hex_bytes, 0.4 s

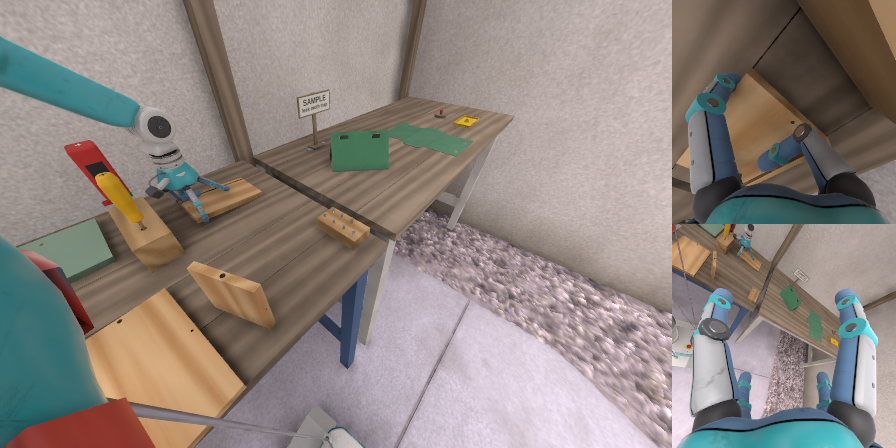R 452 -192 -8, -54 46 71, 82 6 58, 126, tips 0 -73 123, 72 0 123, 0 72 123, -72 0 123. L -379 370 474, 0 100 0, -67 0 -74, 60, tips 0 -23 85, 63 0 124, 0 -97 108, -64 0 123. Base. Head 35 42. Camera 1243, 0 67 74, 100 0 0

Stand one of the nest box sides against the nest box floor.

8008008008008008000008008008008008008008008008008008008008F26C74EA8F67ED812851800800800800800800800800800800800800800800800800800
